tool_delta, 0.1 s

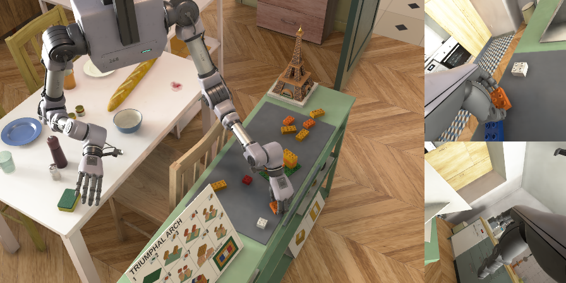R -426 1253 948, -18 71 -68, 33 -61 -72, 96, tips 15 -12 123, 26 105 124, 5 106 125, -16 106 122, -40 102 103. L 212 1532 1107, 0 100 0, -37 0 93, 42, tips 15 -17 124, 23 -74 125, 5 -74 125, -11 -40 65, -27 -38 58. Base. Camera 2356, -2 72 69, 100 3 0

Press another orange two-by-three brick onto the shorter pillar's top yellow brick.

R500500500 L494508481500500491484t505455483i498523494m500522492r500500497l500500498 B500500500
